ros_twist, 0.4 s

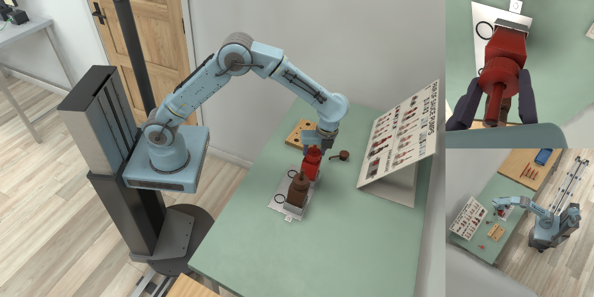R 629 -25 158, 0 0 -100, 100 8 0, 48. Base. Camera 434 -776 925, -14 68 -72, 99 15 -4

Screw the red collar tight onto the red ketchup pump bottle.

twist: {linear: {x: -0.016, y: -0.044, z: -0.002}, angular: {x: -0.01, y: 0.01, z: -2.12}}
gripper: {position: 0.038}
cmd_vel: {linear: {x: 0.000, y: 0.000}, angular: {z: 0.000}}
